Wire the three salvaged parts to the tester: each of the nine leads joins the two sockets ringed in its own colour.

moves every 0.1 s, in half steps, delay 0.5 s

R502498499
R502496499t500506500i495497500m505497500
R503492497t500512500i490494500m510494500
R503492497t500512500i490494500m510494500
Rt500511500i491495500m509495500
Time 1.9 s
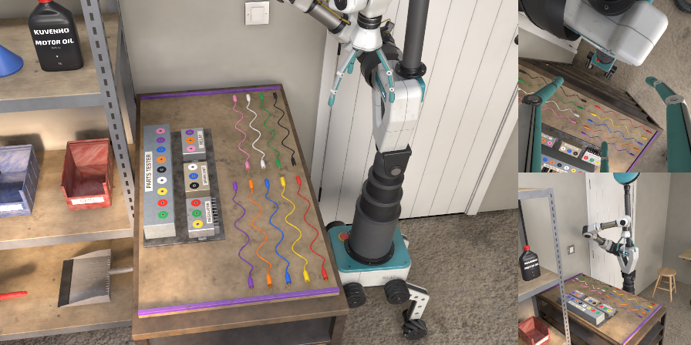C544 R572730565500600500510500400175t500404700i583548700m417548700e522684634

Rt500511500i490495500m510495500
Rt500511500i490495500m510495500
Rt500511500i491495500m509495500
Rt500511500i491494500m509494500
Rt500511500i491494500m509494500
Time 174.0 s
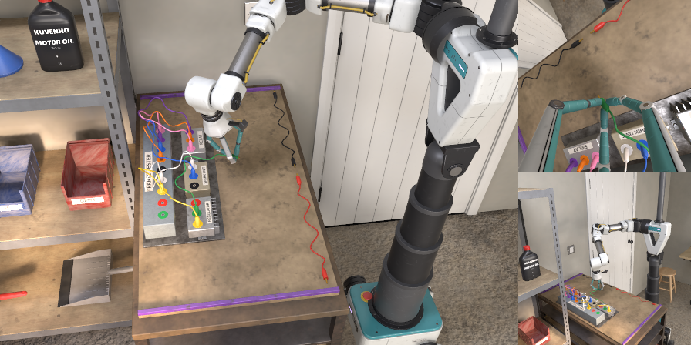C544 R485783552521596518425528440009t500488698i508504699m490505699e525673602

R412478415481532542500
R393484431482532543500
R383486440486530539500
R380490444488526538500i479492491m521492491e486526446
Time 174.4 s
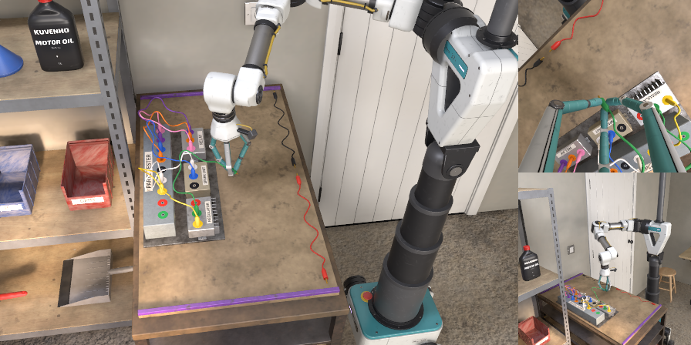C544 R484776529502600502412503453009t500488698i508504699m490504699e525669601

R383496447492522533500e484530432
R392508452495518526500e487532425
R414524462498512518500
R439534476
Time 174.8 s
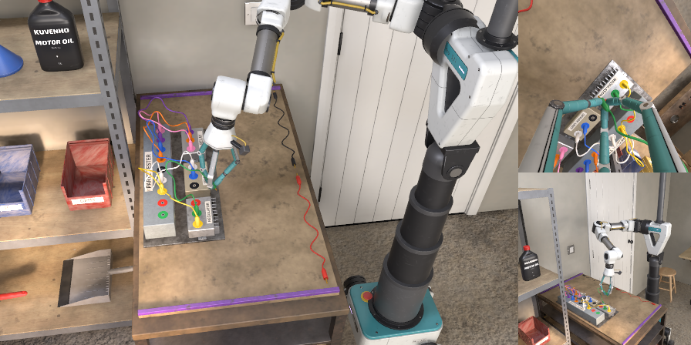C544 R467772513477597493407476472009t500488698i509504699m490505698e523671594

R464532487
R485520495t500509497i479493491m522493491
Rt500512496i481489492m519490492
hold
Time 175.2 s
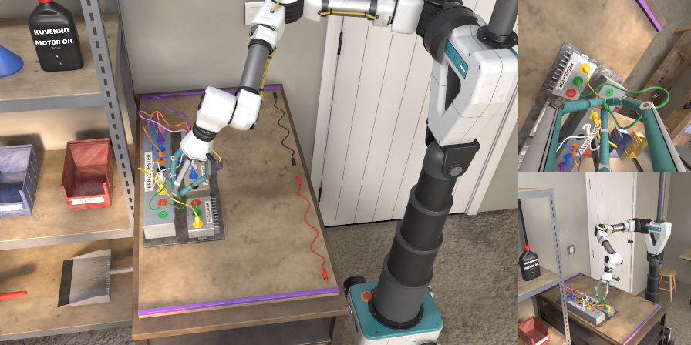C544 R446772505460591493410459486009t500488698i508505699m490505699e521676582

hold
hold
R508512503501500515500
R512526502503500527500
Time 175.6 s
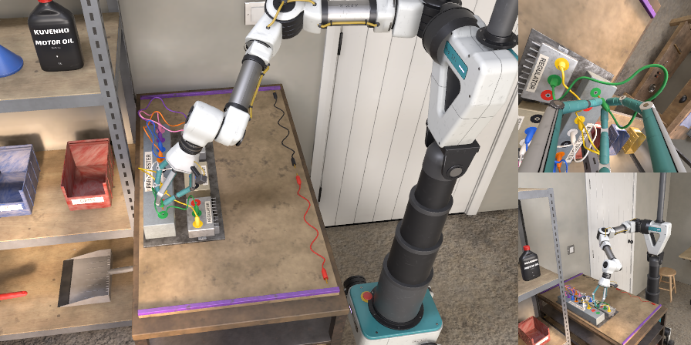C544 R439777502457590494411457487009t500488698i508505699m490505699e520680578

R515532501502500524500
R509526499501500515500
R503520497
R503516497
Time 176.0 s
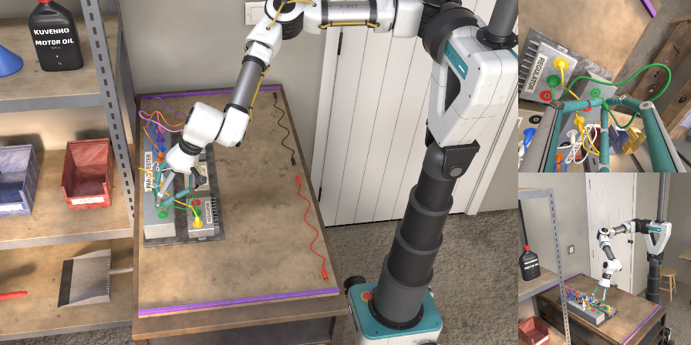C544 R438777502456590494411456487009t500488698i509504699m490505699e521681578

hold
R503504499
hold
hold
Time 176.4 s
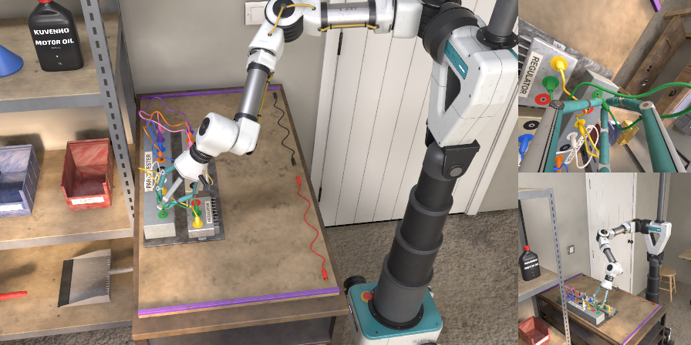C544 R439782503446584495417446487009t500488698i509504699m490505699e521685580

R503500499
hold
hold
hold
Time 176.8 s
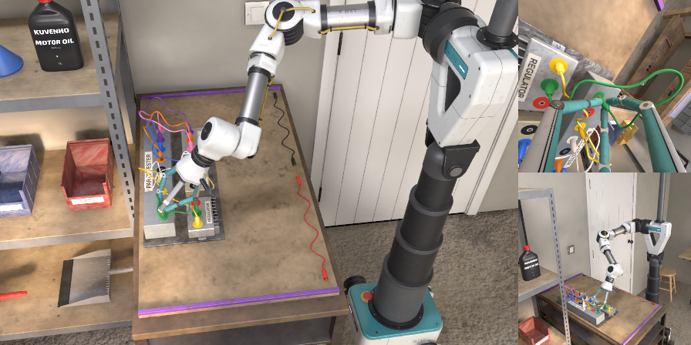C544 R439784503445584495418445487009t500488698i509504699m490505699e521686580

hold
hold
R503506499t500519493i473485486m527485487
R503512499t500520492i471484485m529484486e501504496
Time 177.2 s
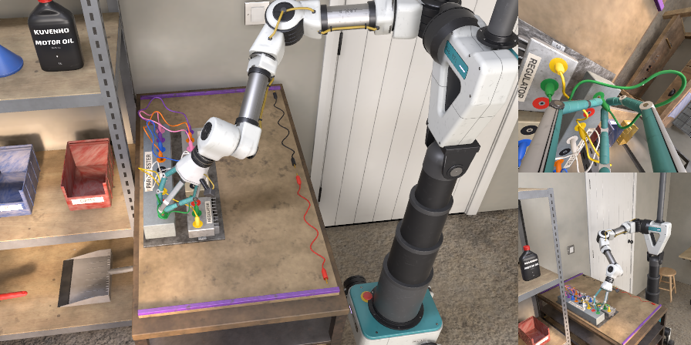C544 R439784503445584495417445487009t500489698i509504699m490505699e521686580

R504516499t500520492i470483485
R504518501m529483485
R504522501
R502522501
R504522501
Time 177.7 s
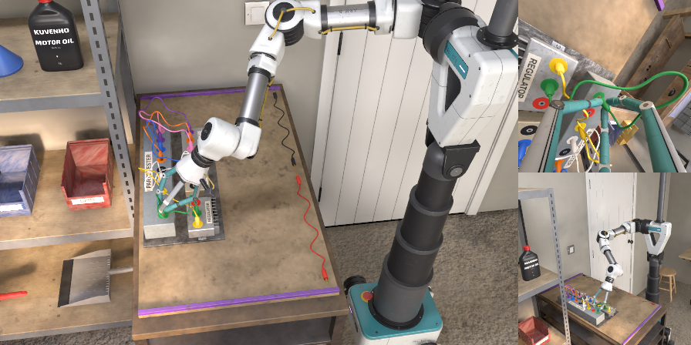C544 R439784503445583495418445487008t500490697i509505699m491506698e521686580

R506526502
R506528502
R506530502
R503528503
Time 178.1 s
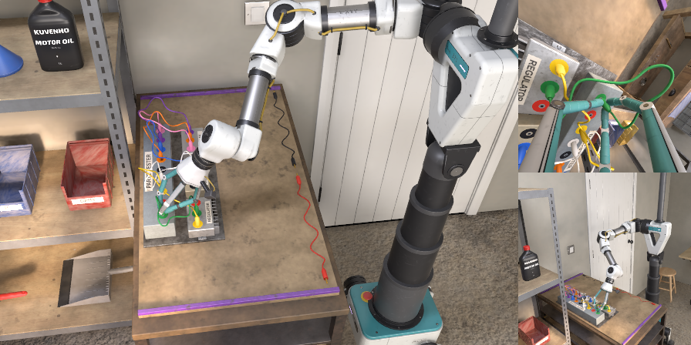C544 R439786503445583494418445487007t500491696i509506699m491507698e521687579

hold
hold
hold
hold
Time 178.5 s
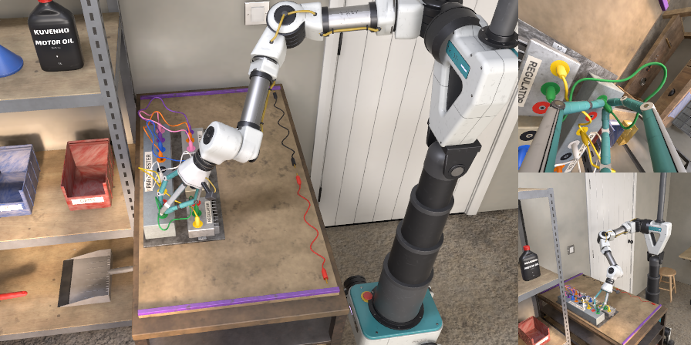C544 R440787503444583494418444487007t500494695i508507699m491508699e521688579

hold
R504514501
R502504501
R502494501t500514495
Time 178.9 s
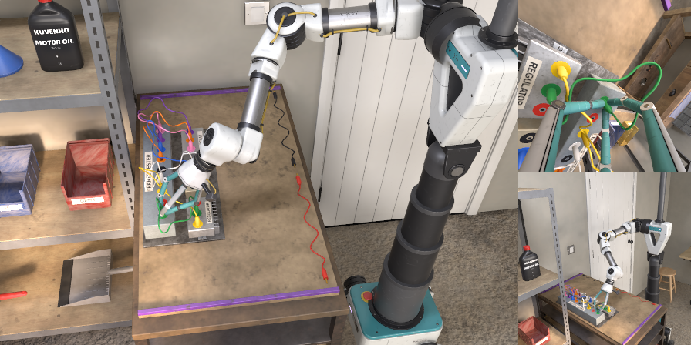C544 R440788503445583494418444487007t500494695i508507699m491508699e521689579

R503492499t500508497i480486489m520486490
R504492499t500495502i497497497m504497498
R504488499t500486504i509504500m492504501
R506480500t500485504i511506501m490505501
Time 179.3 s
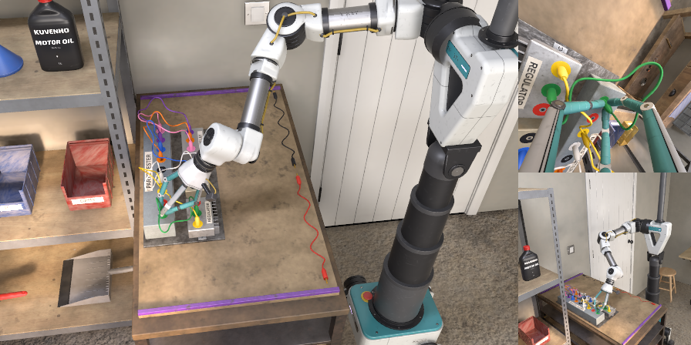C544 R440788503445583494418444487007t500494695i508507699m491508699e521689579

R508456501501500496500t500487503i511506501m489506501e498464506
R510432502502500490500t500492501i505503500m495503500
R508396501504500476500t500496500i501500500m499500500
R513372500506500460500t500501499i499499500
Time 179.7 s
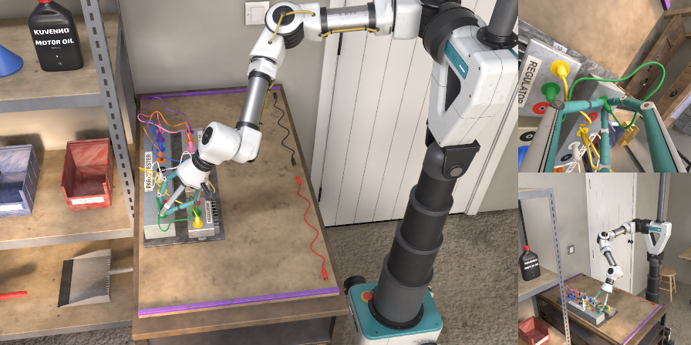C544 R440787503445584495417445487013t500488698i511507699m489507699e521688580

R515352499508500448500t500503499
R526348499508500443500
R555364507505500451500t500502500e505426474
R584392520503498463500e508434518
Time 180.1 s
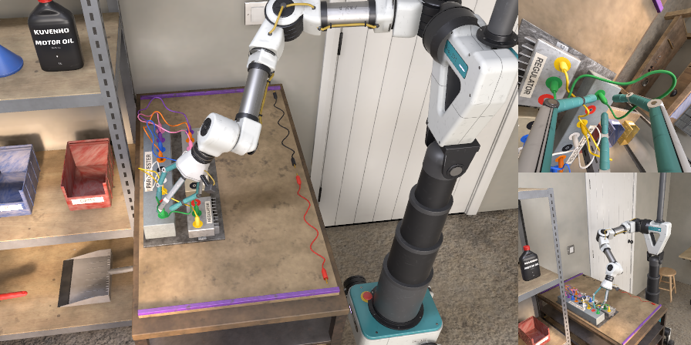C544 R441778504450587495415450486036t500474700i521512699m479512699e521680581

R612438538504500472500e512452560
R626482550503500475500e512470577
R633520555504494476500
R631538554504486476500
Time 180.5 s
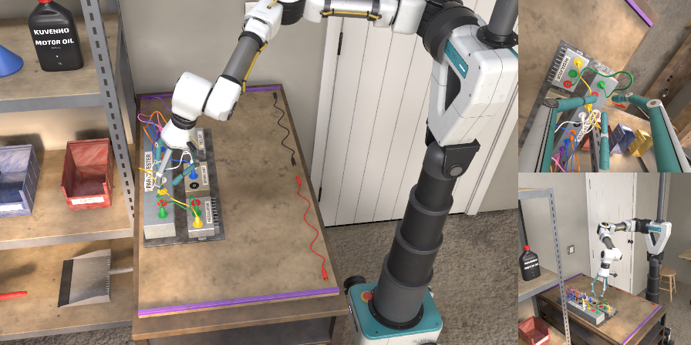C544 R446754505478597499404478485033t500477699i520511699m480511699e521666575

R630552552507466475500
R629558549507448475500
R626562546509430476500e508524543
R623562543511418476500
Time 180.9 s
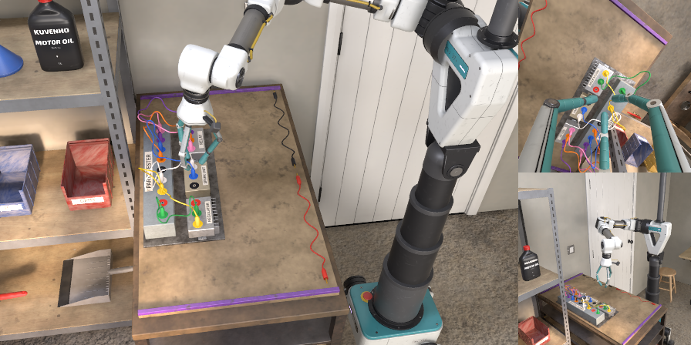C544 R467748512492600500402493483033t500478699i520511699m480511699e523658587

R621562542514412480500
R618560539514410484500
R618558539515410488500e500520506
R618560539514410490500t500502500i497499500m503499500e500516506
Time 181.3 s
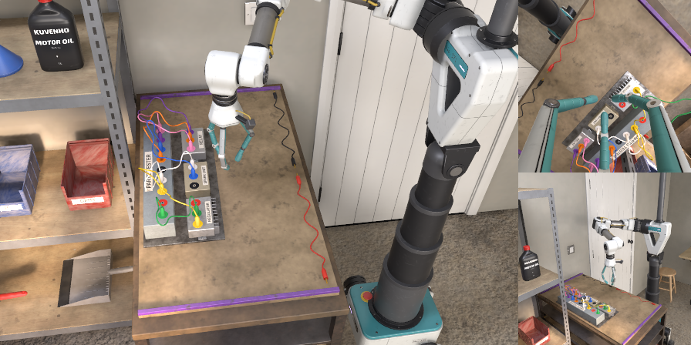C544 R489757522506600504410507458033t500478699i520511699m480511699e525662599

R623562543511410493500t500505500i496498500m505498500
R623568543508414496500i496498500
R610576542505424498500t500503499i496497499m504498499
R591582537503436499500t500510497i486492495m513492495
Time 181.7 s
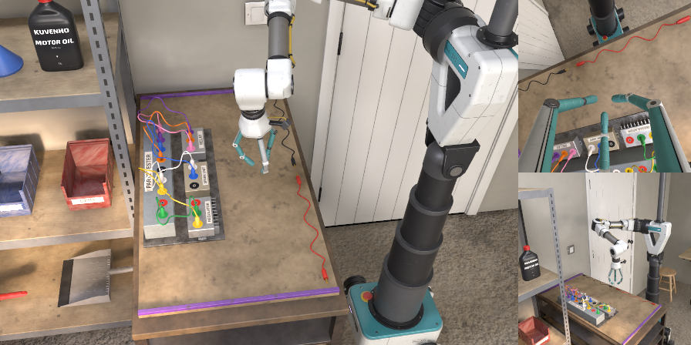C544 R510768530510598517444519419033t500478699i520511699m480511699e525665601

R559580526501454498500t500502499i497498499m503498499
R531570515501470498500t500507498i492496497m508495497
R512544507t500495502i507504503m493504503
R504522501500494500500
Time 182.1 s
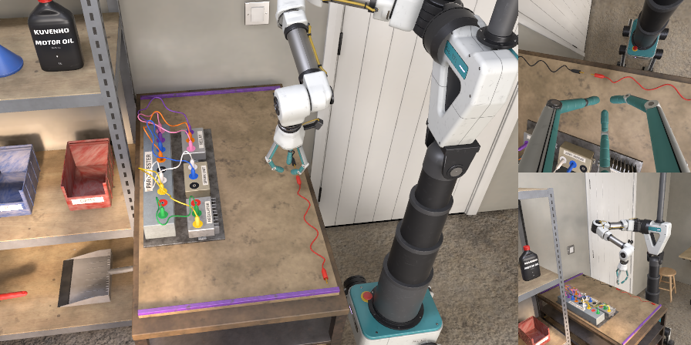C544 R529780538501597525492525404022t500482699i515509699m485509699e525670603

Ri507504503
hold
hold
hold
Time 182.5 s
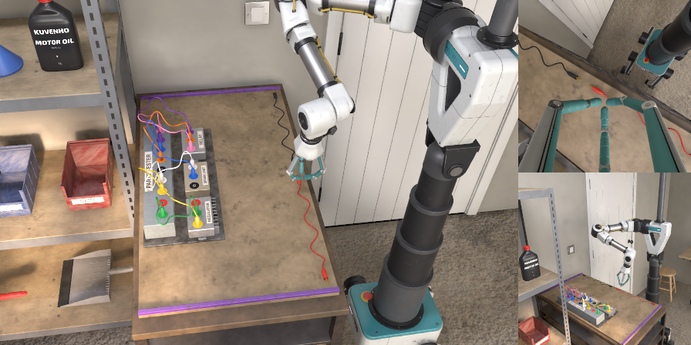C544 R536792542496597526513526404007t500489697i508505697m492504697e525679603

hold
R501496498
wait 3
R498522523e514526537
R496544545e526548558
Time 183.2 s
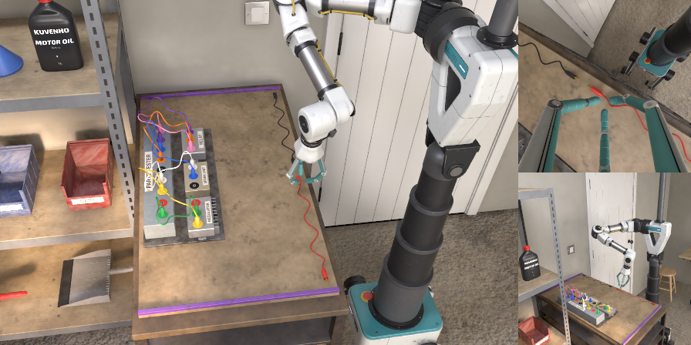C544 R536793542496597525514526404020t500484699i514508700m486508699e525679603

R497552550e528556557
R499544532e523550542
R500528511e516540525
R500518500504500501500e508534507
R502512501520502503500e490528464
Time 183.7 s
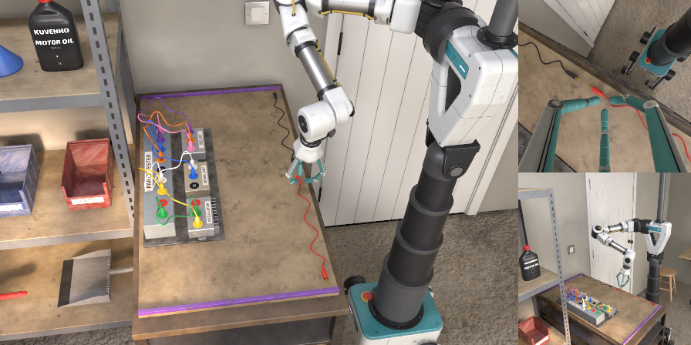C544 R536796545496597526514526404020t500484699i515508700m486508699e527683607

R503516503534502506500e474524420
R504514501532500505500t500499501e475518427
R502508501t500498501i497499500m502499500
R502506507i496499501m503498501
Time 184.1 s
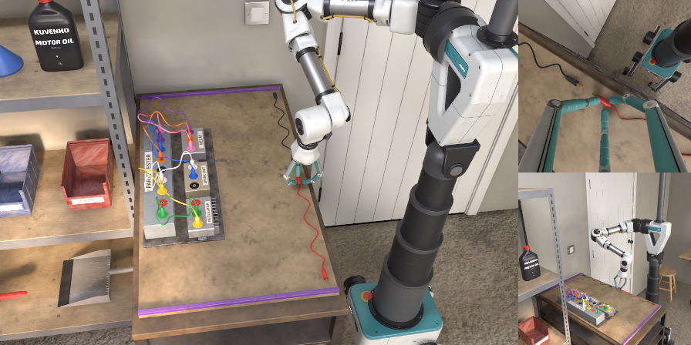C544 R535802550496597526514526404020t500483699i515508700m486508699e530690611

R502504511
R502504511i496499501m504498501
Rt500504499i498500500m502500500
Rt500509497i492496497m508497497
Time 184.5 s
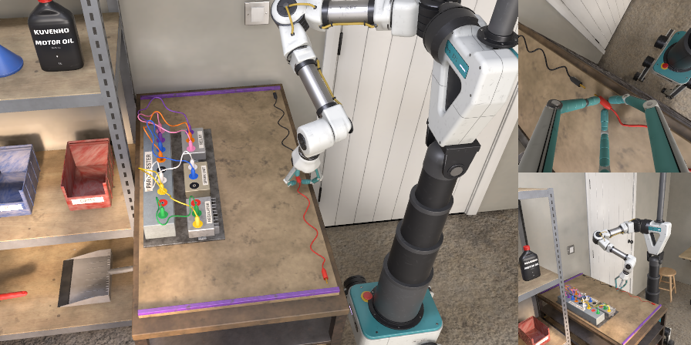C544 R535803550494591541513542410020t500482699i514507699m487507699e526693600

Rt500514495i486493494m514493494
Rt500514495i484491492m517491492
Ri484491493
hold
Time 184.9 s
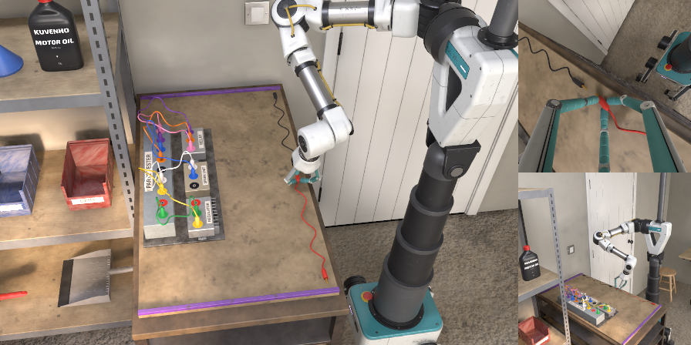C544 R535803552493591541513542410016t500481700i510505699m490505700e526693601

Rt500511497
hold
hold
hold
hold
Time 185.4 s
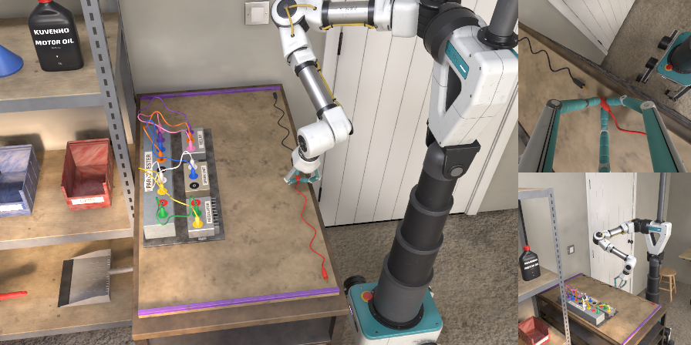C544 R535803552493591542513542410012t500484698i509505698m491505698e526693601

hold
R503494499
R503482499t500513496i482490492m518491492
R501458498498504499500i481489492
R494432498494510500500m518492492
R464408489485526499500t500510497i480489491m518493492
R428396480475544499500
R390406469465562502500e525438571
R367426462457574506500e529456568
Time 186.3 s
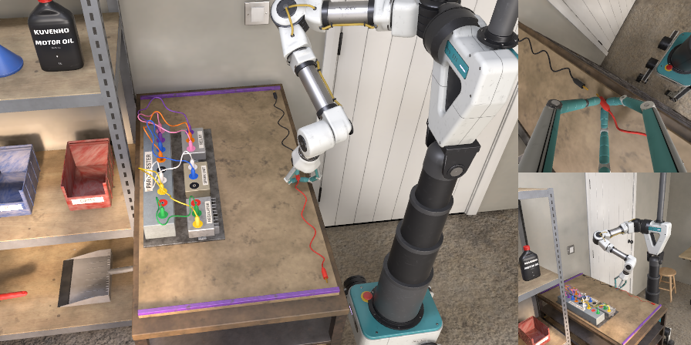C544 R535802552494591542513542410010t500486698i509505698m491504698e526692602

R361444460455582511500
R365454461453584517500
R375460463457584525500m519494493
R382466461459584530500
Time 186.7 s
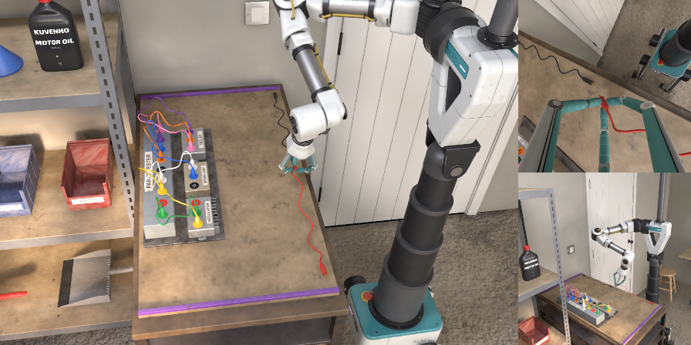C544 R527787550500594533497533406009t500487698i509504698m492503698e529682612

R387472454464584536500e511518517
R388478444469584540500
R391488432474582542500
R391498424479576541500
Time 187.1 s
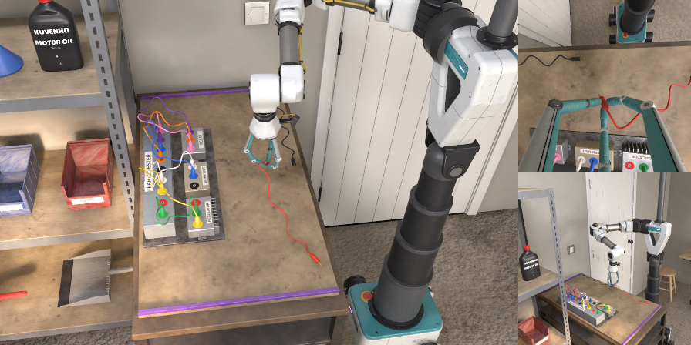C544 R504778542503600506451507413009t500487698i509504698m492503698e533679620

R400516425485564535500
R411534434492548529500t500512496i481490492m517491493e470550419
R438548454495530519500
R462552476
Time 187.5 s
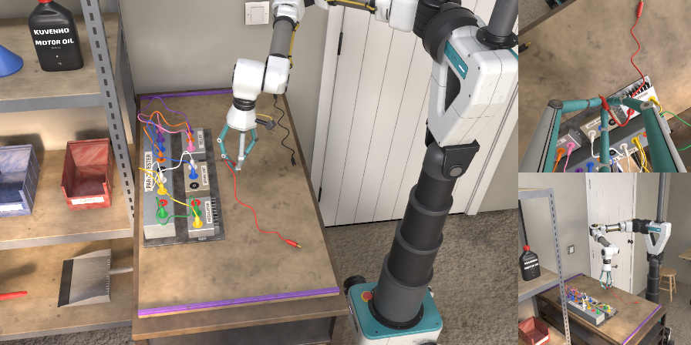C544 R482774533481598489417478449009t500487697i509504698m492504698e533683620

R484538492
R496518499
hold
hold
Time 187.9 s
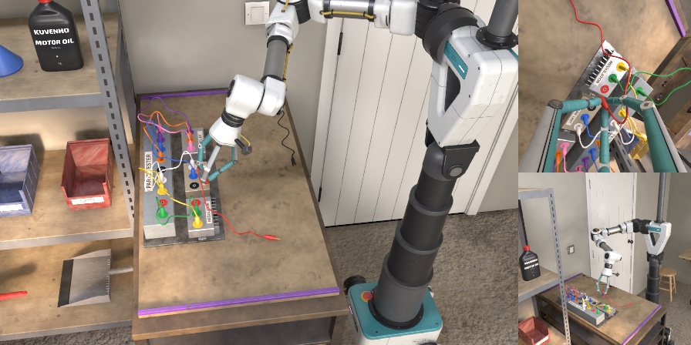C544 R463777521460591492410459484009t500487697i509505698m492504698e528691607

hold
hold
hold
R503510499511500504500
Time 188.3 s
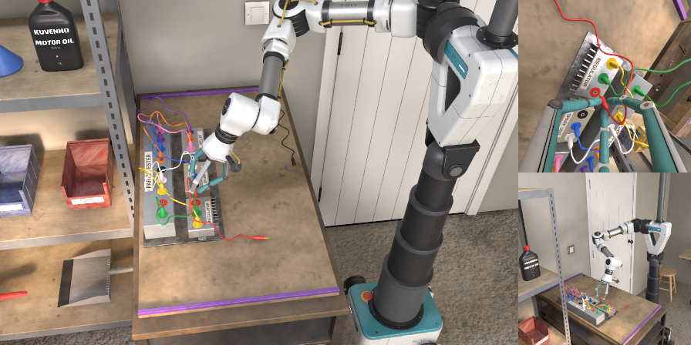C544 R459783519456590493411456488009t500487697i509505698m492503698e528695605

R503522499519500507500
R503528497519500507500
R502524494
R503520497
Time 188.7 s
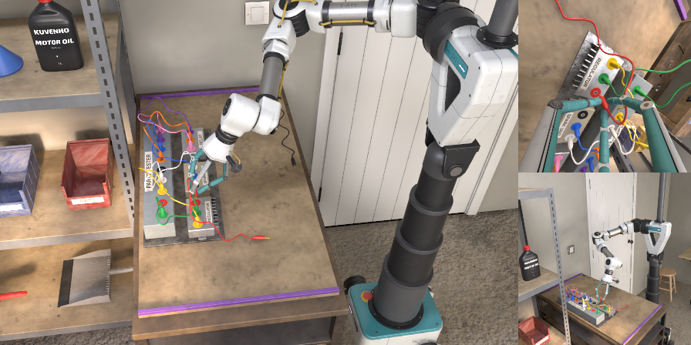C544 R459783519456590493411456487009t500487697i509505698m492503698e528695605

R504516499
R503510499
R503504499
hold
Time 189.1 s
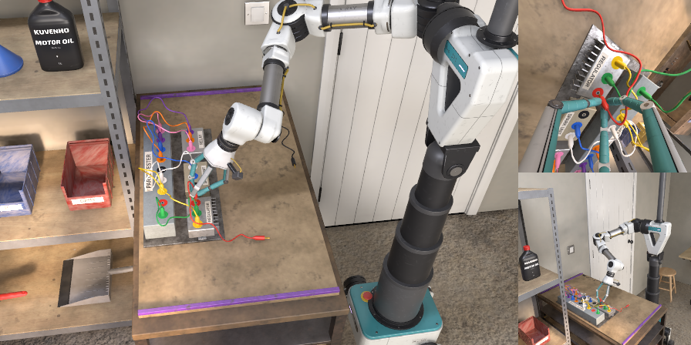C544 R459787520453588501413454483009t500487697i509505698m492503698e527697600

hold
R503506499t500518493i474485487m525486487
R503512499t500520493i472484486m527485486
R503518499t500520493m528485486
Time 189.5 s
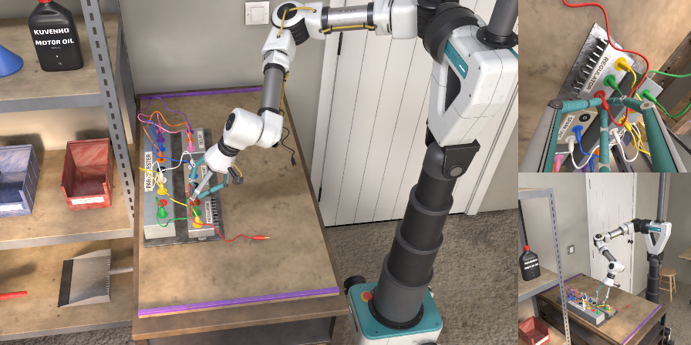C544 R459789520453588501413454483009t500487697i509505698m492504698e527698600

R504520499i472482485
R504522499
R504522499e501506498
R506524500
R506528502
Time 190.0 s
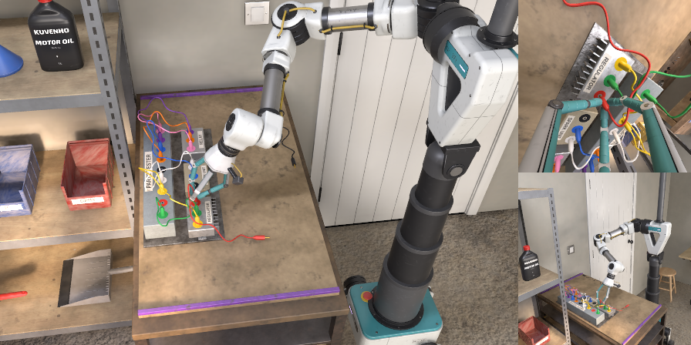C544 R459790520453588501413454483008t500489697i508506698m492504698e527699600

R506530502
R506530502
hold
R503528503
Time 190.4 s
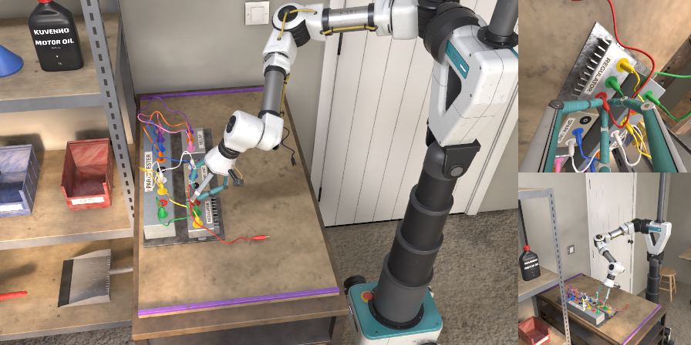C544 R459792520453588501413453484007t500490696i508508698m492505698e527700599

hold
hold
R502512501t500514495i474479486
R502498501t500509498i481483491m521488490
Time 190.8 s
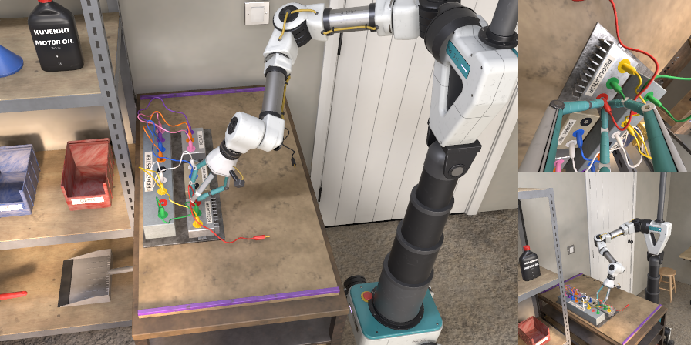C544 R460792520452588501413453484007t500492695i506511698m491505698e527700599

R501496498t500498502i496492497m506497497
R501496498501500496500t500491504i507498501m496503501
R498492499499500485500t500491504i509499501m494505501
R496484499498500471500t500492503i510498501m494505501
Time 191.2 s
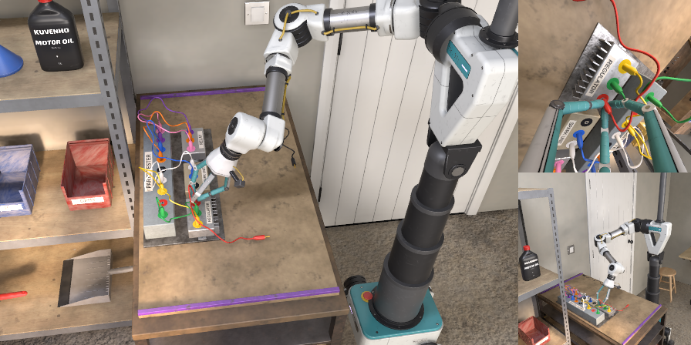C544 R460793520452588501413453483007t500493695i506511698m491505699e527700599

R493474495495502460500t500497501i509498501m496503500
R491470495495502456500t500503500i501497501m503498500e483460466
R492472493495502460500t500506500i497499501
R494474494496500469500t500506499i495500500
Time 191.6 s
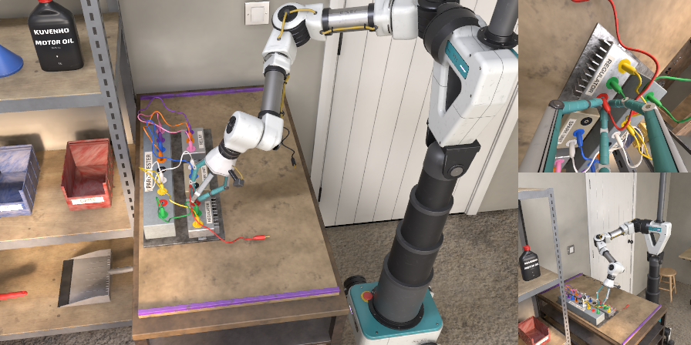C544 R460792520455589501412456483016t500485699i510510699m488507699e527699599

R500484494499500480500t500506500i494499500m504498500
R501490498t500506500i495498500m504498500
Ri496497500m504498500
Rt500501500i495497500m504497500
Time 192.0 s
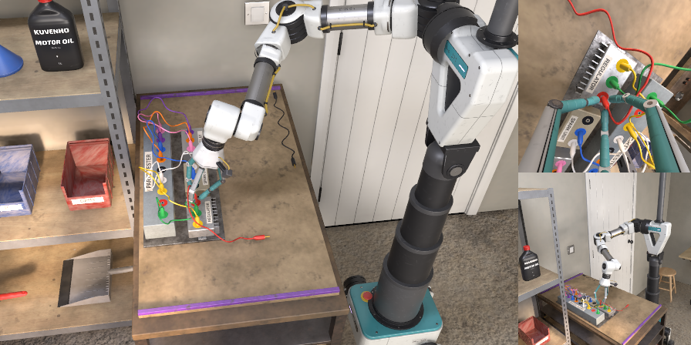C544 R459789520478597499404478485018t500485700i514506700m487507699e524693595

R503502499t500504499i497498499m503498499
R504508499t500508497i491495496m508495496
R506516502t500512496i488493495m512493495
R508522503t500512495i487492494m514492494
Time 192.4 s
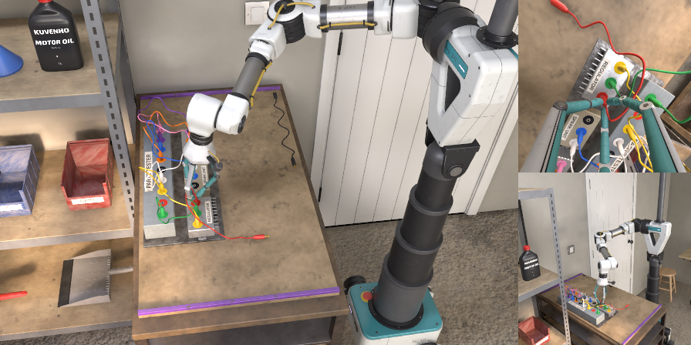C544 R459787520486599498402486485007t500491700i509505700m490506700e524692592

R508528503t500512496i485491494m515491494
R508532503t500512496
R507536505
R507538505
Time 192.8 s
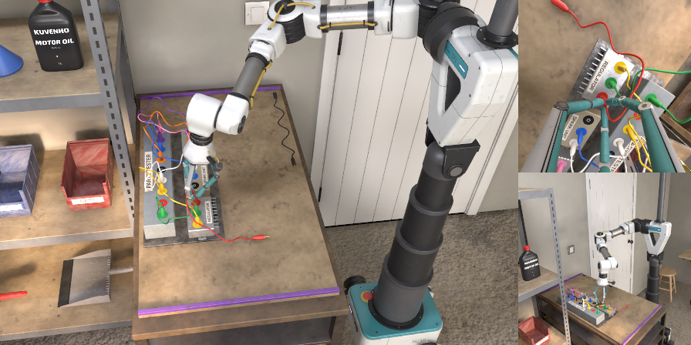C544 R459788520486599498402486485005t500492699i507505700m491506699e524692592

hold
R503530503
hold
hold
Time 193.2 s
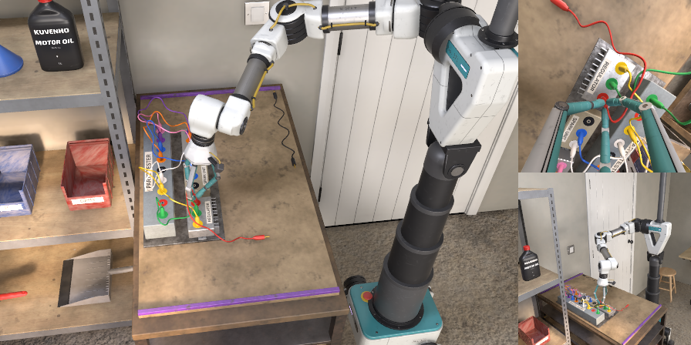C544 R460789520485599498402485485005t500494699i508506699m491507699e524693592

R504512501
R502496501t500511496
R503492499t500504498i492494496m509494496
R503492499t500493500i503501499m497500499
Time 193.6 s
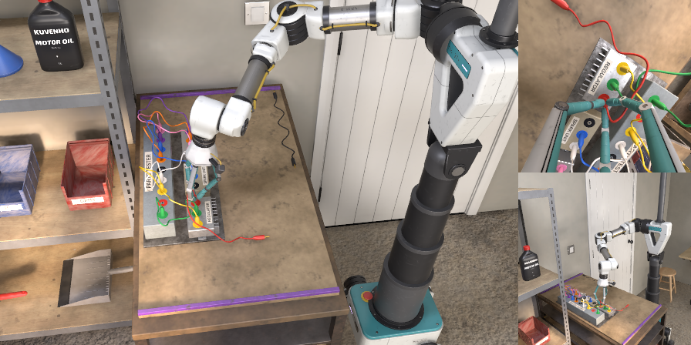C544 R460790520485599498402485485005t500494699i508505699m491506699e524694592

R504488499t500485500i511506500m490505500
R504480499t500485501i512507501m489506501e499486504
R511458500i510506501m491505501e500476513
R524438498t500497500i506504500e498466518
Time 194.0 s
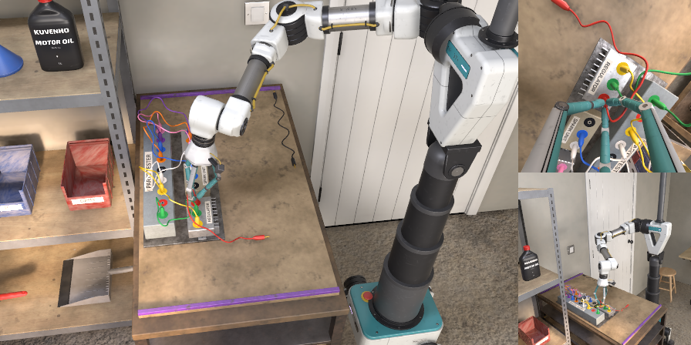C544 R460789520486599498402486485005t500493699i508505699m492506699e524693592

R554426492499502496500i502501500m499500500e501460528
R585426482501504492500i499500500
R609452463503510480500i498499500
R617484442503516469500t500502500i498499500m502499500
